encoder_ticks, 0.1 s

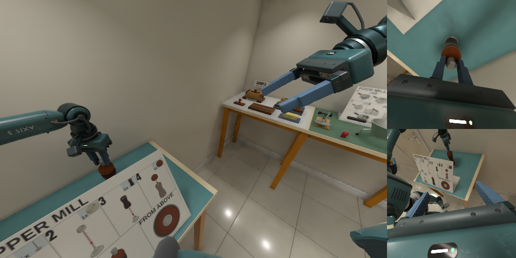R joints 64 69 -15 113 -54 91 -15, 363 -241 475, 22 76 -61, 94 -33 -7, 110. L joints 100 48 -106 87 -83 81 -150, 517 283 187, 0 0 -100, 13 99 0, 29. Torso joints 494. Base. Camera 117 -14 578, 82 -14 -56, -16 -99 0
2771,2832,1874,3329,1438,3085,1881,110,3180,2596,839,3036,1103,2973,336,29,494,0,0,2048

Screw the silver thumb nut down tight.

2768,2833,1875,3330,1438,3083,1880,110,3186,2594,830,3036,1108,2968,650,29,495,0,0,2048
